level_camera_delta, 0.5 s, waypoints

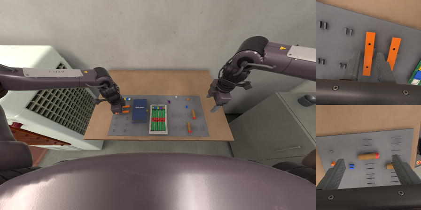R 280 468 302, 0 100 0, -1 0 -100, 80. L -233 597 323, 0 100 0, -16 0 99, 26. Base. Head 0 58. Camera 625, 0 85 53, 100 0 0

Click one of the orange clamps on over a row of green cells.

R500500500 L501503500500501501483 B500500500
